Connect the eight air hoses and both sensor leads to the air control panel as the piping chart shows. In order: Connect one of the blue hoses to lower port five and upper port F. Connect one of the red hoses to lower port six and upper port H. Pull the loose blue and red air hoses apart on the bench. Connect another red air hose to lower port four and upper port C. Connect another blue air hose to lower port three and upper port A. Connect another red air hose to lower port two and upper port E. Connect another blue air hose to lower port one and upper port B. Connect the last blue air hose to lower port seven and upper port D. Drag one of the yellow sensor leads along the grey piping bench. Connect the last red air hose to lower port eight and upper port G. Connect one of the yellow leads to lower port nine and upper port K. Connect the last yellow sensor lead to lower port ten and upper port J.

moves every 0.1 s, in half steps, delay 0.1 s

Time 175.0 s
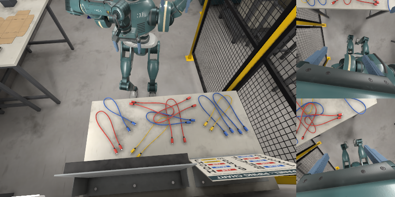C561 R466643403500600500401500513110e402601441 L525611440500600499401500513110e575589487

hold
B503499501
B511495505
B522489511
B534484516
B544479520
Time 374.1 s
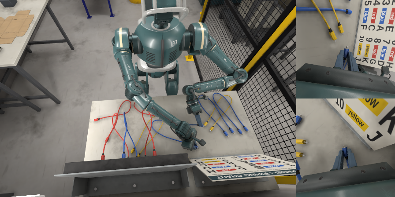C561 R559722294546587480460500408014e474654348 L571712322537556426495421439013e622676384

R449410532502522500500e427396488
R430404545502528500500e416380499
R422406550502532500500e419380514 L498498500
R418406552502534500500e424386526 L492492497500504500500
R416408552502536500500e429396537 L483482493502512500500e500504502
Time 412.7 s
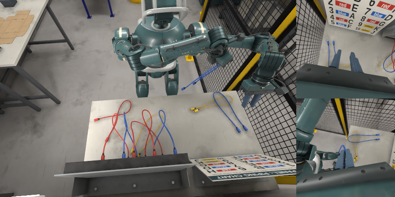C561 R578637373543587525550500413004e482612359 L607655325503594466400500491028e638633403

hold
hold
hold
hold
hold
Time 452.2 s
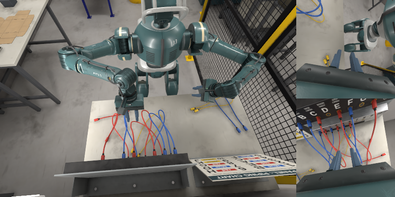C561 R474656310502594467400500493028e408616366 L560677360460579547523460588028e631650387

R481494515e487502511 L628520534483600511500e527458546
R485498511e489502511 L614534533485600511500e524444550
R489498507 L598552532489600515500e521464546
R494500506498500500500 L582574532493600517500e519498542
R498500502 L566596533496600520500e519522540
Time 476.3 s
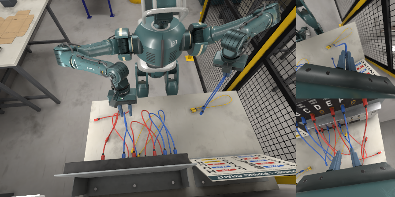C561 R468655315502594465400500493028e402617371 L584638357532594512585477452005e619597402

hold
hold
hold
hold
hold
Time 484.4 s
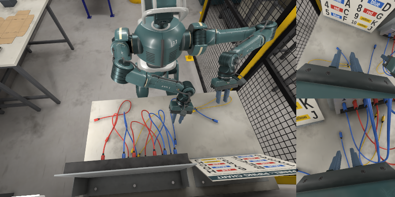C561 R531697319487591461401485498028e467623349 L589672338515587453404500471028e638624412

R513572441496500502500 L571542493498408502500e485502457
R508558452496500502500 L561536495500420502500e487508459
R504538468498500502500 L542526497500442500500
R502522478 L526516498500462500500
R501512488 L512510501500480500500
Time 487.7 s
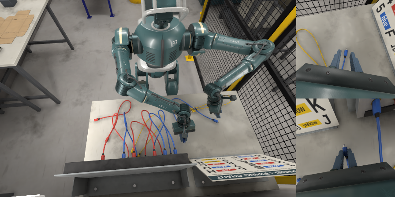C561 R544714302518591462402512482014e467640346 L597707336546586480460500409028e629631388

R540496507506482472500e480518496 L480540500500500502500
R522496504503490484500e492510497 L490520499
R512498501503494492500 L496512500
hold
hold
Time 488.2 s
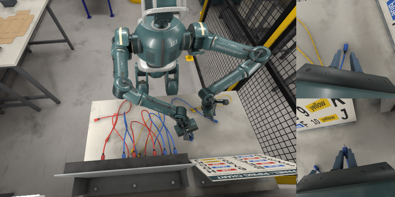C561 R552713303539587470409531471014e462644345 L594715336546586479459500409028e626635381

R500500500
hold
L500502500
L510514497500498500500
L521528492500496500500e508524505
L525536490e508534505
L519532491e510528507
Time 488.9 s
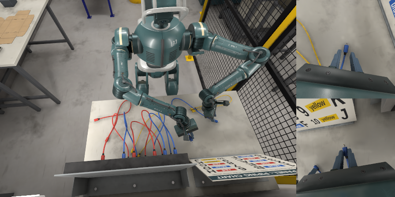C561 R552713303539587470409531471014e462645345 L596718335546587480460500408028e626638382

L510520495
hold
hold
L500500502500500500472
hold
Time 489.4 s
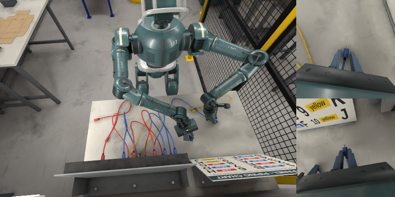C561 R552713303539587470409531471014e462645345 L598722334546586480461500408028e627642382

L500500500
hold
hold
hold
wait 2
R488466505500502498500 L498476500
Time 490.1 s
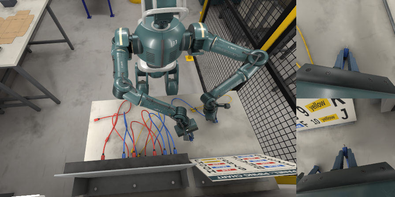C561 R552713303539587470409531471014e462645345 L598723334546586480461500408014e627642382

R473428510502502494500 L494450500
R461396513503504490500e440440501 L470426496498508500500
R457388515505504490500e435438507 L442416492496518500500
R457380515503504490500e433440513 L419412488496524500500
R453382514503504490500e434448517 L409412487496528502500
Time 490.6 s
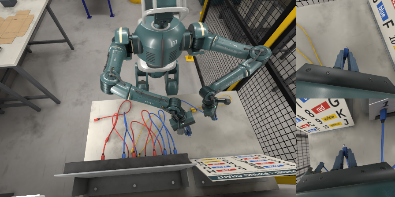C561 R544691306544585470411537474014e450634345 L590707333544586475453498412014e627636382

R447384514505504490500e432454521 L403414484494528502500
R439390511505504490500e428462525 L403416484494528502500
R421404508505504490500e415474530 L401416484496530502500
R402426502503504488500e403490535 L399418482496530502500
R388452497503504488500e395508540 L395422478494530504500
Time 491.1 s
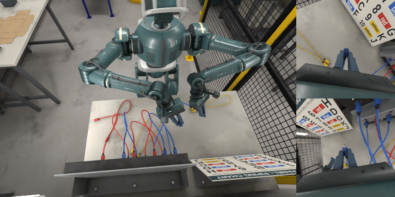C561 R527663309550581470414546479014e431623351 L565684328534585461432493427014e616624375

R378476495505504488500e394522546 L394428472494530504500
R374492492505504490500e398530552 L390438463496530504500
R372498490503504490500 L387446455496532504500
R373500488503504490500 L386456447496532506500e426486470
R375500488503504490500 L386466441496532506500e426494472
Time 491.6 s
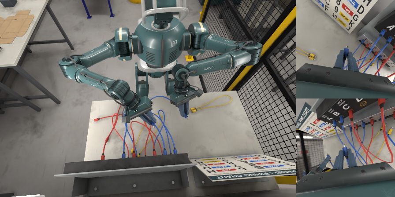C561 R495658307557576470418555483014e404629364 L536667318519584450415489449014e598615367

R374498490503504492500 L387476435494530506500e422504472
R374500490503504492500 L387484429494530506500e420514472
R375500488503504490500 L389488427496530506500e416520473
R375500488503504490500 L389490425496530506500e413526477
R375508488503504490500 L391494425495530508500e411528483
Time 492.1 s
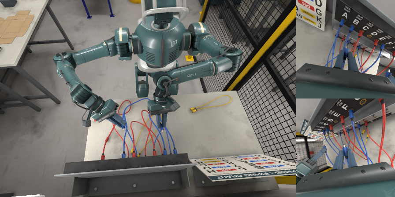C561 R462658304563572470423562487014e388637380 L507662300501583445405484474014e577617360

R377520488503504490500 L399500426495528508500
R385542485501506490500 L425522434496520506500
R397564484501506490500 L454542446498512502500
R415586483501504490500 L483548461498506502500
R431600483503504490500 L498540474
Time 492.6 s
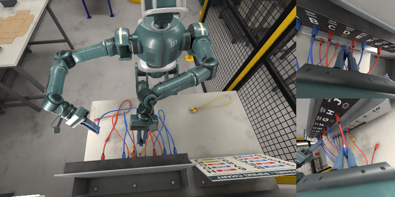C561 R432668300568566468429570491014e381644391 L487666284487582444402480492014e556626357

R439608483503504490500e500522498 L503526486
R447610482501504490500e505520488 L502514494
R462606469501504492500 L502506496
R483598455500504494500 L502504498
R521572441
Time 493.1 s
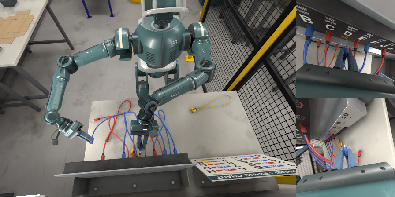C561 R419696294573560467435576494014e382651388 L488672281487582444403479492014e555630356

R553546438
R576524452
R585512468
R588506481
R587504485
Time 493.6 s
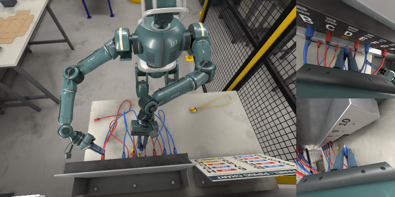C561 R435705282573559466436576495014e391657375 L488672281487582444403479492014e555630356

R585504489
R579504488
R563502491
R543502493
R524500498
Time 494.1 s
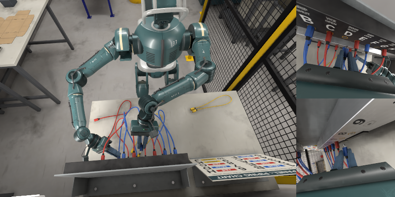C561 R454707279573559466436576495014e396658370 L488672281487582444403479492014e555630356

R512500499
R506500498
hold
R500500500
hold
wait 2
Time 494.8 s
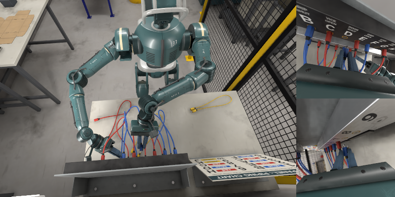C561 R457707279573559466436576495014e397658369 L488672281487582444403479492014e555630356

R491502491498502500500 L513496485500498500500
R485504483 L524494474500496498500
R489504481 L520496473
R497500484 L507500483
R499498484498502500500 L503500484498500500500
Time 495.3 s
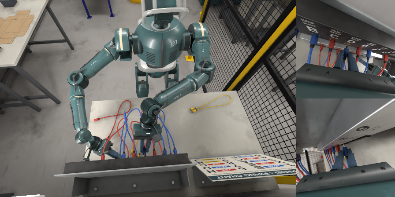C561 R455707276573559465436577495014e398659367 L491671277488582444403480491014e554631356

R501498484 L503500484
R501500488 L501500488
hold
hold
hold
R499500486498504500500 L503498486496498500500
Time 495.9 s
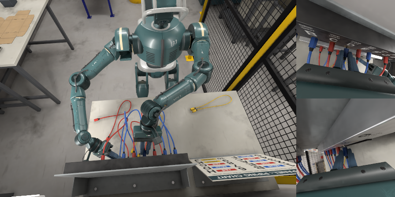C561 R455707274573559465436577495014e400660366 L491671275488582444403480491014e552632356

R500498480496506500500 L506498478
R498498478494506500500 L506496474494498502500
R498496476494506500500 L508496473492496501500
R498496474 L508496473
R496496476494508500500 L508496475
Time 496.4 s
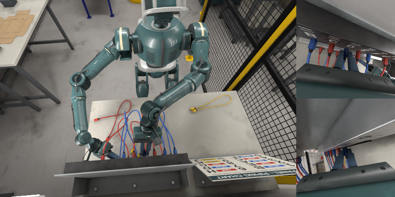C561 R455707272572558463436576495014e401660365 L492671273489581442403479490014e551633356

hold
hold
R496498494498504500500 L505496492496498500500
R498500504500502500500 L500498504500500500500e508488501
R497500508 L500498506
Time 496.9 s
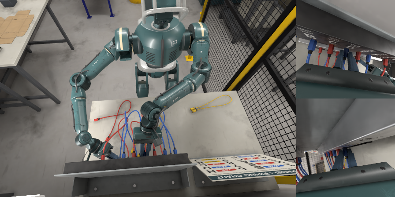C561 R455707272572558463436576495014e401660365 L492671273489581443403479490014e551633356

R498500506500500500500
hold
hold
R500500506500500500514 L500500504500500498514
hold
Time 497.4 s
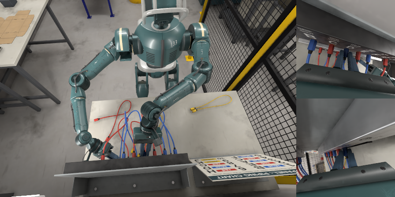C561 R455707272572558462436576495014e400660366 L492671273489581443403479490015e552631356

R498500504 L500498504
hold
R498500500 L502498502500498500512
R491492509 L503484518
R480486521 L509468537502502500500
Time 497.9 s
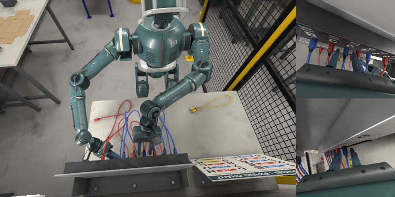C561 R455707273572558462436576495028e399660366 L491670274490581442403480489040e552631356

R466482527 L532458559504512498500
R454482531e467482534 L558458575508522497500
R438488527 L580462582512530497500
R428494523 L592468585514536495500e629478520
R422500520 L596472586515538491500e624484530
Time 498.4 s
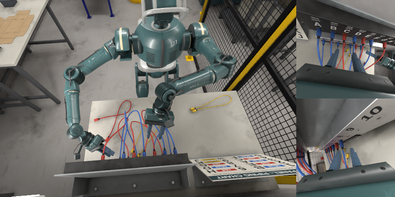C561 R443703280572558462436576495028e392657374 L504661292482585450402482505040e573624357

R422500518 L598476586515540489500e614494535
R420498518 L600490588515542489500e609506541
R422492518502500502500 L602504588513542489500
R432470519501502514500 L598524586513542487500
R446446518502504528500 L596542582513544485500
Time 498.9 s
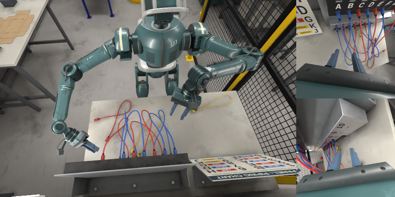C561 R422702285571559462435576495028e388656379 L529658315474591468408487538040e603623366

R471428516501504536500 L590562577513544485500
R491420515503506540500 L585578571511542485500e567540547
R504418520505506544500 L577592564509540483500e560538549
R510424531506508549500 L573596562507540485500
R520446548506508549500 L572598560507540485500
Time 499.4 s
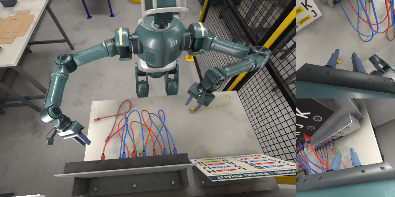C561 R417682290544581461412548500028e384645386 L551677334478597486427493568040e623633379

R531468565506508549500 L572598558505538484500
R536488573507506545500 L570598556505536482500
R537496571507504539500e500480506 L570596556503536484500
R528498554506504529500 L566590551501536484500
R519492540504504520500 L561582547501532486500
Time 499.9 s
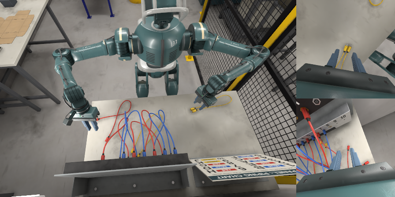C561 R425676306506593464401510508028e382640390 L569702350489599497454498589040e634644393

R512492525505502512500 L544560533501524490500
R507494515503500508500 L529536520500514494500
R506498506 L513518511498508496500
R504498504502500502500 L508510507
hold
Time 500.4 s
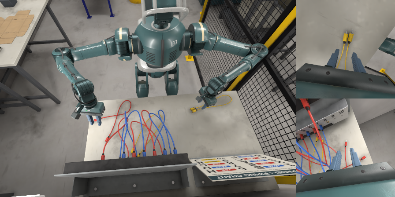C561 R427674311497594465400500509028e383637389 L577714357495600498470500595040e639649402

hold
hold
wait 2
L494516498
L488530495502502500500e492502479
L488538495
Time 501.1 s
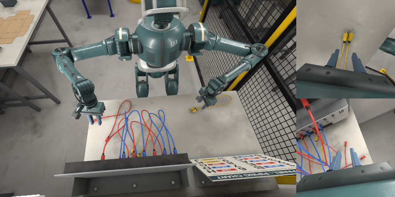C561 R428674312497594466400500509028e383637388 L577715357495600498469500595040e639649402

L490538495
L494536500
L496530500
L498516500
L500506500
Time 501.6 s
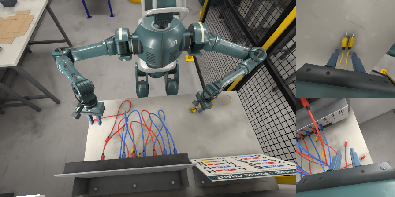C561 R428674312497594466400500509028e383637388 L575724356495600499470499595040e637652397

L500504500500500500460
hold
hold
hold
hold
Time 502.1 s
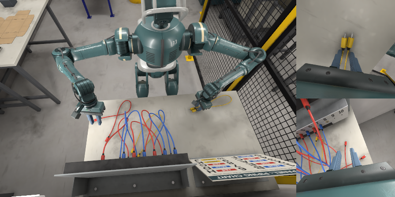C561 R427674312497594466400500509028e383637388 L575725357495600500470499595020e637652397

hold
hold
hold
hold
hold
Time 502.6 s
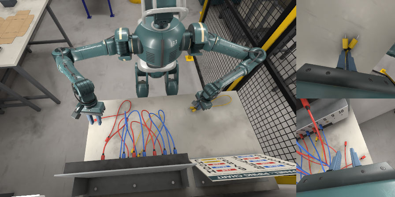C561 R427674312497594466400500509028e383637388 L575725356495600500470499595005e637652397

hold
hold
hold
hold
L490486493
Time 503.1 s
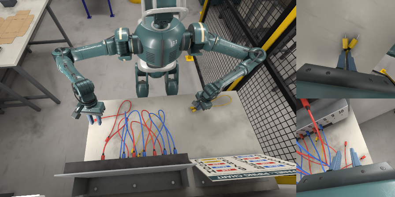C561 R427674312497594466400500509028e383637388 L575725356495600500470499595005e637652397

L474470494498502500500
L441468509500506500500
L416480522500508500500
L402490528500508502500
L400492528500506502500e444502423
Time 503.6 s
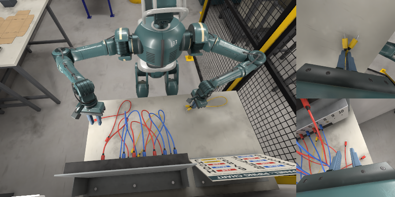C561 R428674312497594466400500509028e383637388 L564719357496600499473500596005e632651389

L398494528500506502500e434502421
L398494524500506500500e422506420
L398498520502506500500e414512425
L396498516502508502500e405512432
L397500512500508502500e400512440
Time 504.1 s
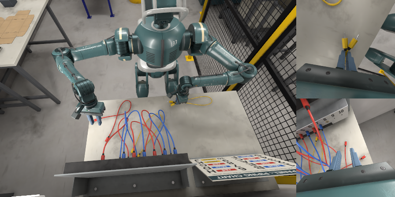C561 R428674312497594466400500509028e383637388 L538718363496600499478500598005e613653369

L397502508500506502500e398508448
L396502502500506500500
L396504500500508500500
L396504500500508502500
L398506498500506502500
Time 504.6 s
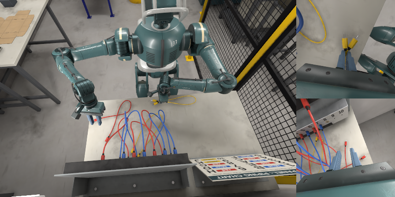C561 R428674312497594466400500509028e383637388 L511719364496600500485499599005e586656356

L406510497500504502500
L418514498498504502500
L436518497
L452518496500502500529
L474512498
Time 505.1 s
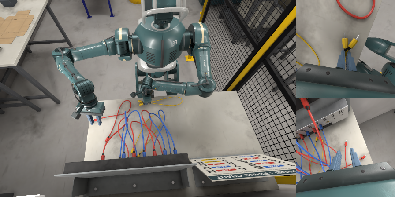C561 R427674312497594466400500509028e383637388 L488722363495600500488500599006e563659354

hold
hold
hold
hold
L500498500
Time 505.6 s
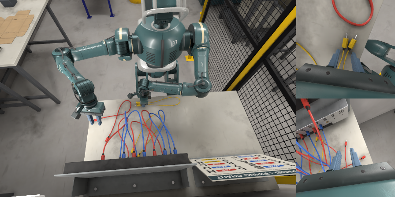C561 R428674312497594466400500509028e383637388 L485724363495600500489499599035e560660354

L502480500
L504456500
L508434501
L512422503e510456495
L518416505e516450495
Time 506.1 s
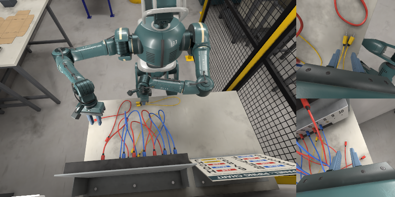C561 R428674312497594466400500509028e383637388 L486713363495600500489499599035e561656353

L521414508
L523418510
L523428510
L517448507
L510468505
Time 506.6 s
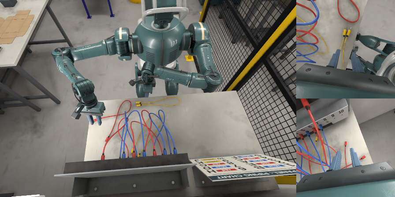C561 R428674312497594466400500509028e383637388 L491692365494600500489499599035e566645353

L506482502
L504490500
hold
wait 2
B500499500
B499496500
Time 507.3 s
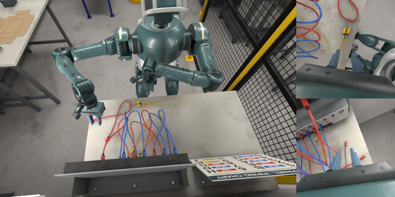C561 R428674312497594466400500509028e383637388 L492689365495600500489499599035e567642353

B499491500
B498487500
B498482500
B497478500
B497474499
